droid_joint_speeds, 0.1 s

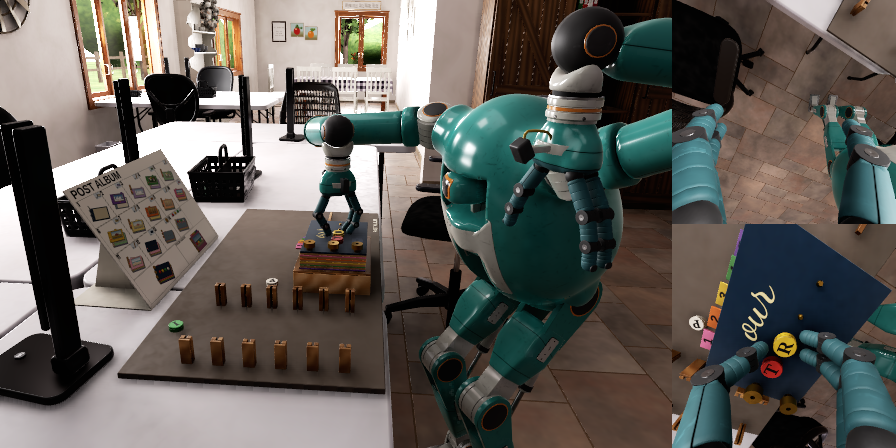R joints 94 59 -56 124 -90 99 79, 408 -123 871, -1 1 -100, -100 -9 1, 34, tips 0 -26 145, 12 25 147, -12 25 146. L joints 86 130 -42 120 -55 97 -66, 319 423 1053, 0 0 -100, 0 -100 0, 126, tips 0 75 145, 12 -74 147, -12 -74 147. Torso joints 391. Base. Camera 776 847 1275, -33 -88 -35, -94 35 1

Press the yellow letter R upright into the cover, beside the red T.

[-0.01, -0.05, -0.05, -0.08, -0.01, 0.01, 0.01, 0.73, 0.000, 0.000, 0.000, 0.000, 0.000, 0.000, 0.000, 0.000, 0.000, 0.00, -0.01, 0.01, 0.00, 0.00, 0.00, 0.01, 0.00, 0.000, 0.000, 0.000, 0.000, 0.000, 0.000, 0.000, 0.000, 0.000, 0.000, 0.000, 0.000, 0.00]
